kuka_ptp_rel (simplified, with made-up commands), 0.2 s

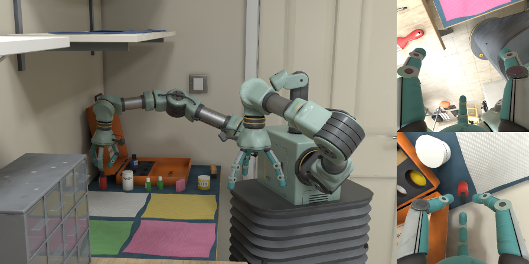R joints -59 143 35 46 -82 96 137, 609 -485 101, 7 -8 -99, 98 17 5, 42, tips 0 -29 146, 25 15 146, -25 15 146. L joints 139 52 -96 125 -90 124 -68, 301 232 224, 0 0 -100, -17 -99 0, 142, tips 0 82 147, 71 -41 147, -71 -41 147. Torso joints 247. Base. Camera 889 1431 643, -33 -92 -21, -94 33 0

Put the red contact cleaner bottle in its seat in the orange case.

R: PTP_REL {A1 -0.31, A2 0.08, A3 0.05, A4 -0.39, A5 0.10, A6 -0.05, A7 -0.19}
R: GRIP(37.8)
R: SET_thumb({thumb_x 0.0, thumb_y 3.3, thumb_z -0.2})
R: SET_index({index_x -4.1, index_y -2.0, index_z 0.1})
R: SET_middle({middle_x 2.3, middle_y -2.4, middle_z -0.2})
